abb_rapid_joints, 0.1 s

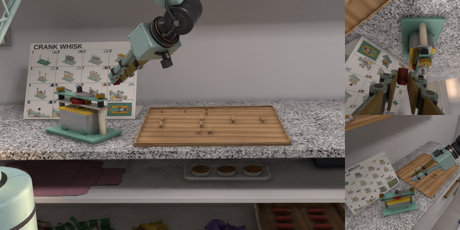R joints 100 26 125 54 69 35, 200 -527 202, 80 17 -58, -15 99 8, 22. Torso joints 49. Base. Camera -1131 209 492, 79 -55 -27, -58 -81 -3
MoveAbsJ [99.7,25.6,124.7,54.2,69.4,35.0], vmax, fine, tool0;
g_MoveTo 22.0;
Set_torso [48.8];
Set_base [0.0,0.0,0.0];

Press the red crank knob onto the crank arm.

MoveAbsJ [99.0,27.1,128.7,57.2,73.1,27.0], vmax, fine, tool0;
g_MoveTo 0.0;
Set_base [0.1,0.0,0.0];
